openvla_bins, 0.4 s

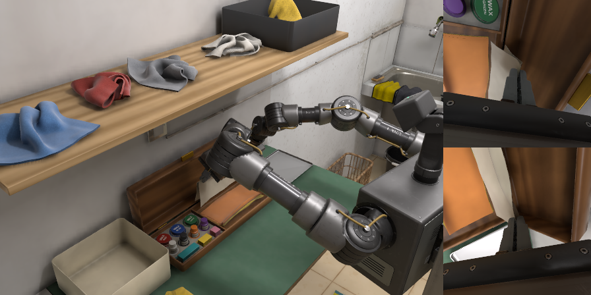R 72 33 1673, -41 54 74, -63 -75 19, 3. L -65 114 1541, -41 54 74, -63 -75 19, 3. Base. Camera 1060, 0 -86 -52

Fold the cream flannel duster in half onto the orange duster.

128 128 128 128 128 128 6 128 128 128 128 128 128 13 128 128 128
